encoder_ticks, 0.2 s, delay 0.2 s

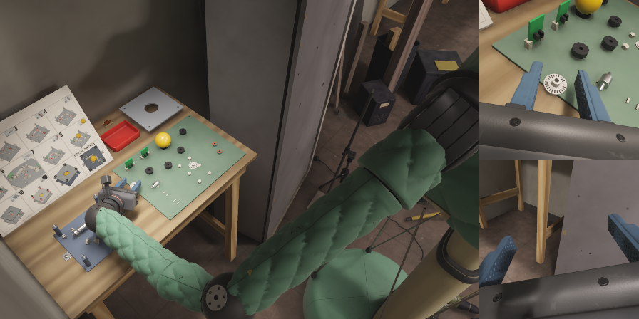R joints -44 21 -20 101 164 -29 -7, 243 -120 693, 80 58 -14, 59 -73 34, 110. L joints 15 58 -27 70 134 -56 85, 761 605 902, 51 -75 -42, -82 -57 0, 40. Torso joints 891. Base. Camera -17 894 1983, 44 -45 -78, -70 -72 3
1547,2283,1824,3200,3913,1714,1968,110,2224,2705,1746,2843,3571,1415,3020,40,891,0,0,2048

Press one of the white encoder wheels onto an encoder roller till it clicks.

1547,2283,1823,3200,3913,1714,1969,110,2229,2692,1742,2828,3564,1415,3015,40,891,0,0,2048
